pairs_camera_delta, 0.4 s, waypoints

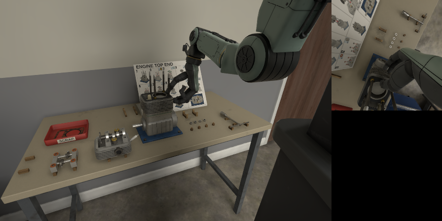R 31 -69 770, -77 61 18, 62 67 42, 35, tips 19 29 149, 31 83 150, 8 83 150, -14 49 79. Base. Camera 1218, -1 -90 -45

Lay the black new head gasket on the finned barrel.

position x=+19 y=-30 z=-6 rotation rx=+0.0 ry=+0.0 rz=-0.1 grip=-1 thumb thumb_x=+0 thumb_y=+1 thumb_z=+0 index index_x=+0 index_y=-1 index_z=+0 middle middle_x=+0 middle_y=+1 middle_z=+0 ring ring_x=+0 ring_y=+0 ring_z=+0 | base forward=+0 left=+0 turn_left=+0.0
